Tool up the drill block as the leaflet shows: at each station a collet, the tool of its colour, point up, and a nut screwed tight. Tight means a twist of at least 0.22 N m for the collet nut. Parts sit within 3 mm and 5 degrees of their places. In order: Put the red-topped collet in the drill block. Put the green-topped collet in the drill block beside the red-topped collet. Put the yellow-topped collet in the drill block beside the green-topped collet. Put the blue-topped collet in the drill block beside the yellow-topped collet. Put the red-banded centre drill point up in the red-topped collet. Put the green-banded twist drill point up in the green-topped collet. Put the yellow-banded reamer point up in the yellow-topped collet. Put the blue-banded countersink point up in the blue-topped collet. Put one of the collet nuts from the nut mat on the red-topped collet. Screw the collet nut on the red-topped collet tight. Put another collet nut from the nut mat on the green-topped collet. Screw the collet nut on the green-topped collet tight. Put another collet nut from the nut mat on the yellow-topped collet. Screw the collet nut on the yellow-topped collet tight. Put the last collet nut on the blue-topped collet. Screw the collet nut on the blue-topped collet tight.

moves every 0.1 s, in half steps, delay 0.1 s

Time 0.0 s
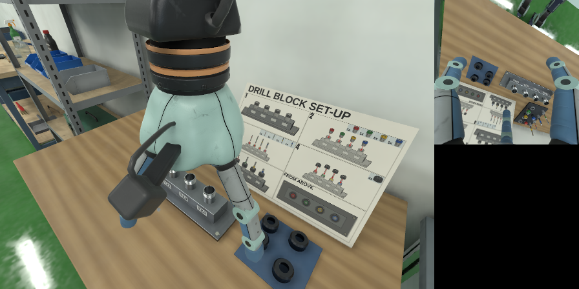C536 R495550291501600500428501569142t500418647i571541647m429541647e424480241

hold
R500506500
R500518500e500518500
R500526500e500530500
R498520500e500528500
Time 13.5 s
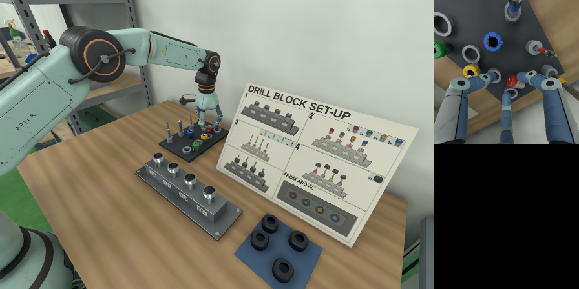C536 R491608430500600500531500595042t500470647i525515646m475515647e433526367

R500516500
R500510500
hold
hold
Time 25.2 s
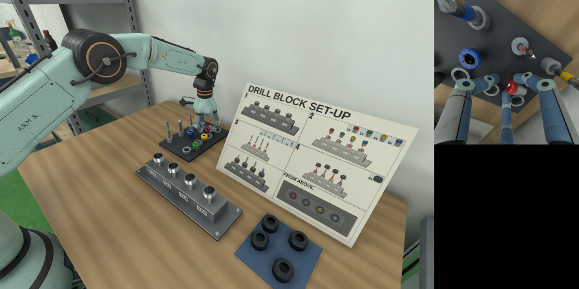C536 R489611431500600500562500578029t500478646i520511647m480511647e433527368

R504490508502502498500
R506490508502504498500
R507492510502504498500
R507494510504504498500i500501500m500501500
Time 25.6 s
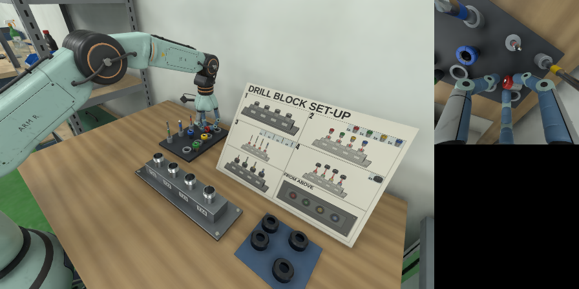C536 R491609433501600501564498577027t500478646i518510647m482510647e433528369

R507494512504504498500
R509494510502504498500
R509498510502504498500m499500500
R511498511502504498500
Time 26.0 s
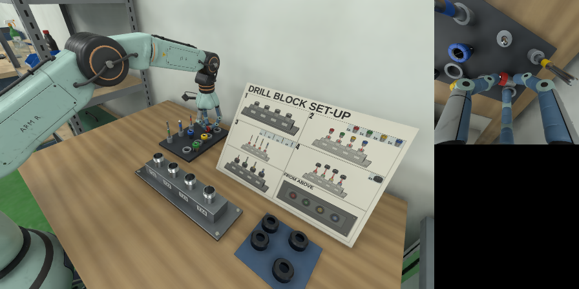C536 R492608435503600503566495575028t500478646i518511647m481511647e434529369

R511500511502504498500
R509502512502504498500
R509504510t500501500
R506502508502502500500
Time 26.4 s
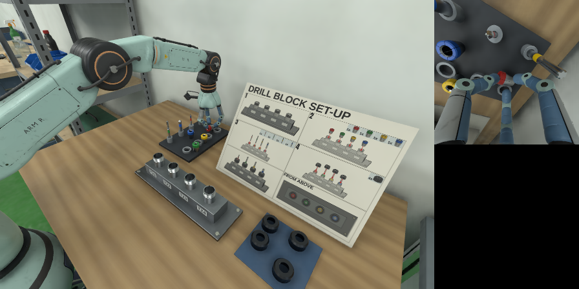C536 R494608438504600504568494573028t500477647i519511647m481511647e435532371

hold
hold
Rt500502500
hold
R498500496498496502500
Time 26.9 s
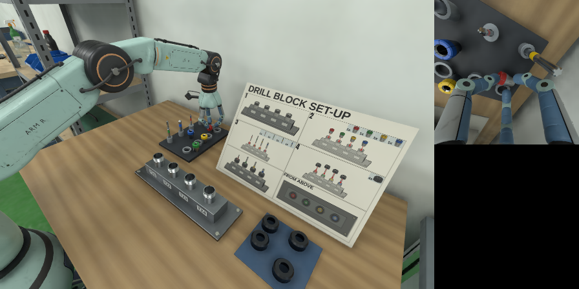C536 R494608438504600505568494573028t500478647i519511647m481511647e435533371

R496502492494494504500
R494506492492498504500t500499500
R494510494494500504500t500499500
R498510496496500504500
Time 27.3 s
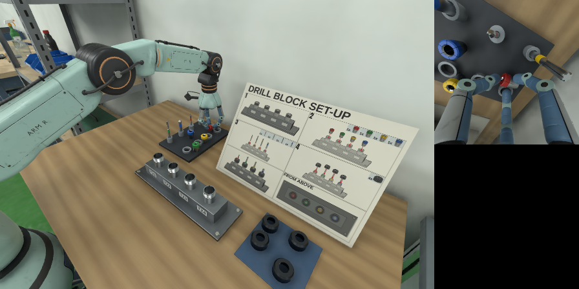C536 R493609437501600501567499574027t500478647i519511647m481511647e436535371

R500510498
R500508500
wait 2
Rt500501500i499499500
Rt500504498i495496497m505497498
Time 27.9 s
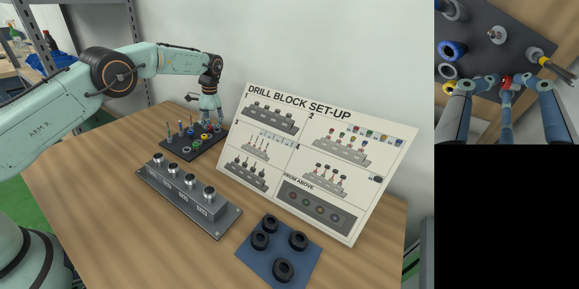C536 R493610436500600500567500574028t500478647i519511647m481511646e436536372

Rt500505498i494496497m506497498
hold
R498502500
hold
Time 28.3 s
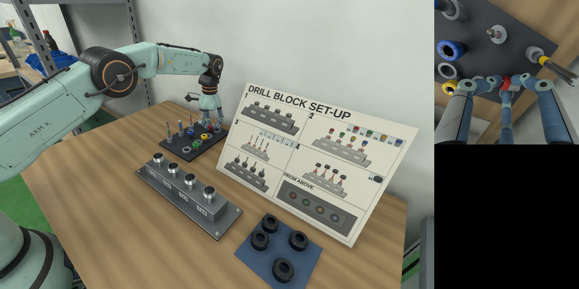C536 R493610436500600500567500574021t500483645i516509645m482510646e436536372

hold
hold
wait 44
R498502496500498500500
R494502492
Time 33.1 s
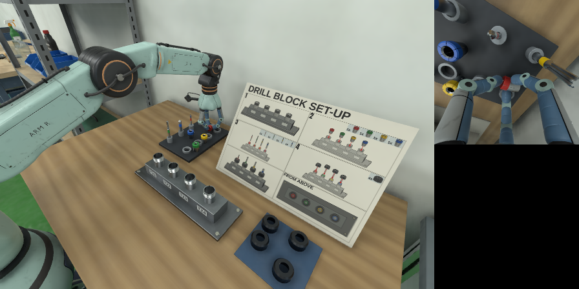C536 R493610436500600500567500574021t500483645i516508645m482510646e436536372

R491502488500498500500
R489502487500496500500
R491502488
R494502492500498502500
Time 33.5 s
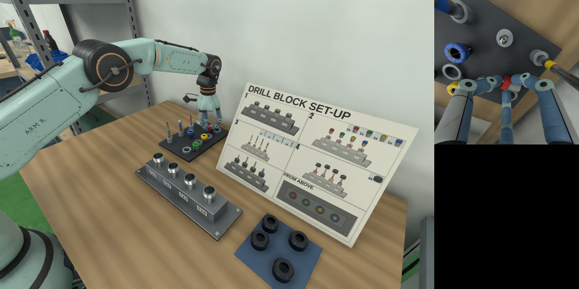C536 R491610434501600500565499576021t500483645i517509645m482510646e434531370

R498502496
hold
Rt500498501i499500500m502499499
Rt500493501i503503501m498501500
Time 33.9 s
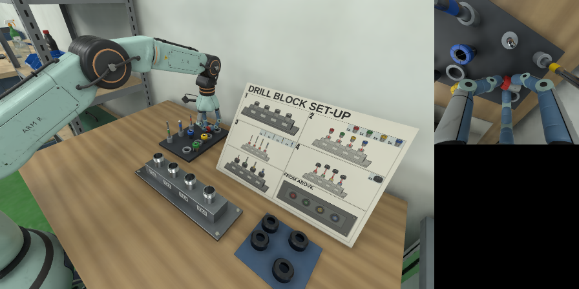C536 R491610433500600501565500576021t500483645i517509645m482510646e434530370

Rt500491501i506505501m495503500
R500502498t500492501i506505501m494503501
hold
Ri502501500
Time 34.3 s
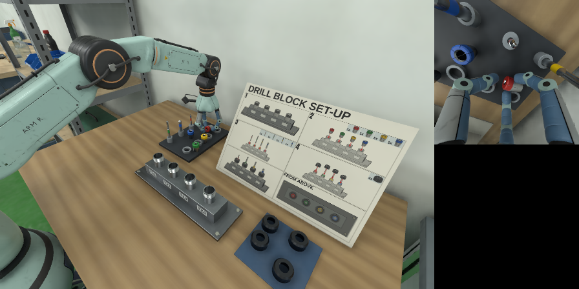C536 R491610433500600500565500576036t500474646i522513646m478513646e434530370

hold
hold
R496500496500496500500m499501500
R494500494500494500500
R494502494
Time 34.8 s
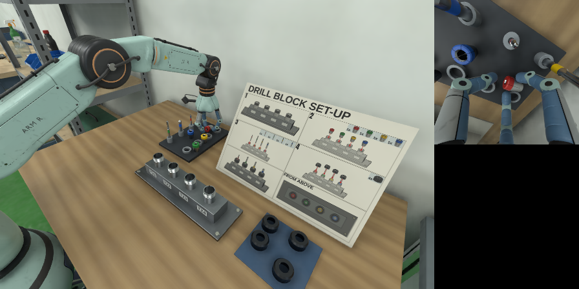C536 R490610433500600500563500578038t500473647i523514646m476513647e434529369

R494506494
R498508496
R500508498
hold
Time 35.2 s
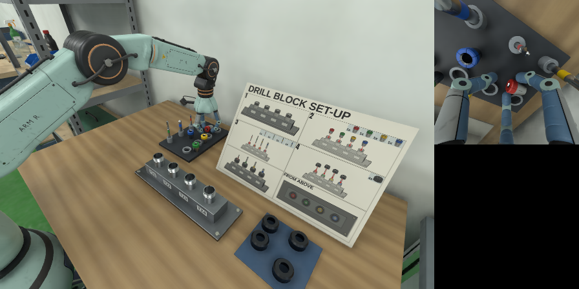C536 R489612432500600500563500578038t500473647i523514646m476514647e434528369

Rm501500500
Rt500505500i496498500m504498500
hold
Rt500505500i496498500m504497500
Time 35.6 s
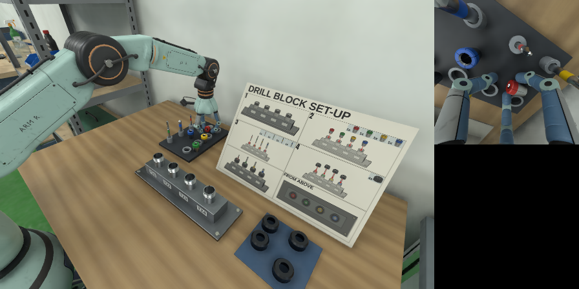C536 R490612432500600500563500578032t500476647i521512646m479513647e434528369

Rt500501500i498499500m502499500
Rt500502499i496498498m504498498
hold
Rt500503499i496497498m504498498
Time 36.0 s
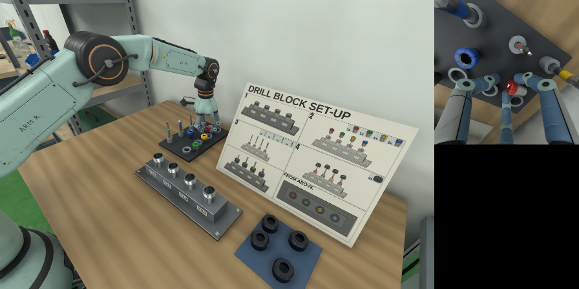C536 R490612432500600500563500578027t500479646i519511646m481511646e434528369

Ri496498499
hold
hold
hold
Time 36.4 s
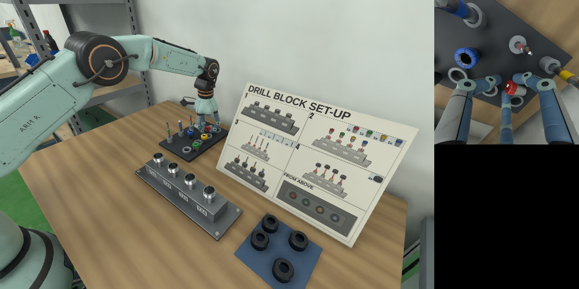C536 R490612432500600500563500578025t500481645i519510646m481510646e434528369

hold
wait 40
R500494502500500498500
R502490506
R504488508502500498500
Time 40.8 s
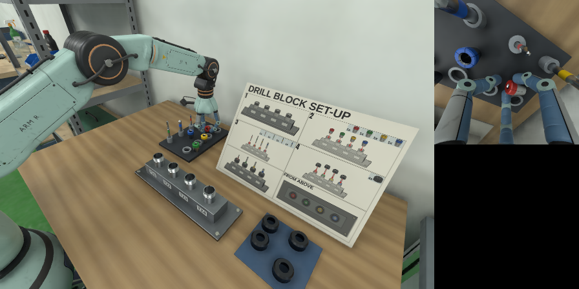C536 R490611432501600500562499578025t500481645i519510646m481510646e433528369

R506490508
R508490508502500498500
R506492508502500498500
R504494506
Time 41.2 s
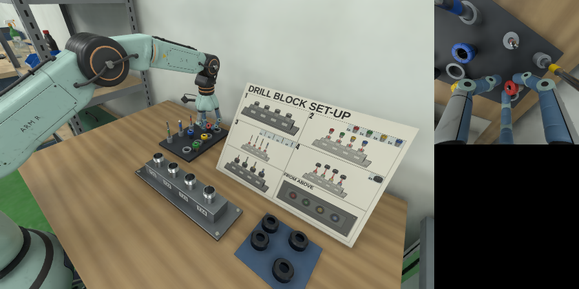C536 R491609434502600502562498578025t500481645i519510646m481510646e434529369

hold
hold
hold
R502498504502500500500
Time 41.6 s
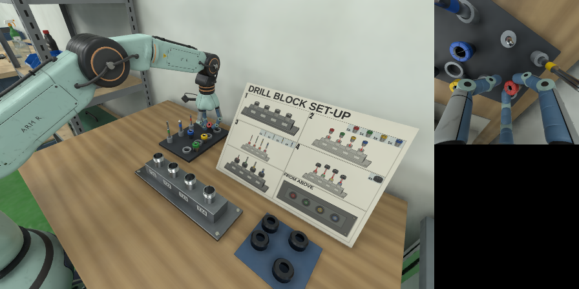C536 R491609434502600502562497578025t500481645i519510646m481510646e434529369

R506496508502500498500
R509498510502500498500
R509500512502500498500
R509500512502500498500
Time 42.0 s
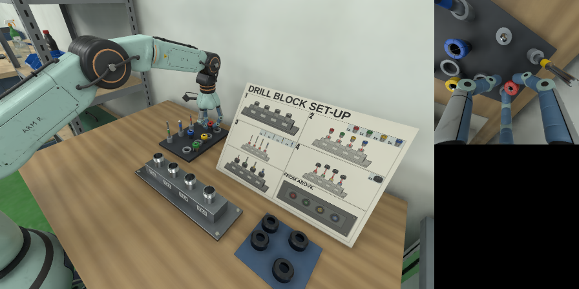C536 R493608436503600503562495578025t500481645i519510646m481510646e434531370

R509500512502500498500
R509502512502500498500
R509504510502500498500
R506502506
